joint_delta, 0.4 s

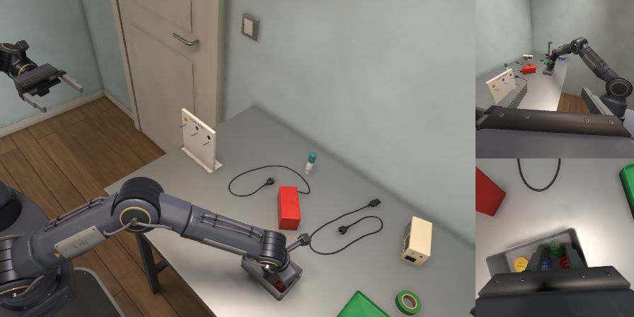R joints 20 53 -40 54 34 50 135, 591 -585 870, 36 -8 -93, -20 -98 0, 41. L joints 13 -6 -2 118 61 78 66, 359 124 1177, 22 -95 -20, -97 -23 1, 110. Torso joints 487. Base. Camera 145 -773 1774, 52 47 -71, 72 -69 7

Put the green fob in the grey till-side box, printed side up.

R482466487509486526509500 B500500500
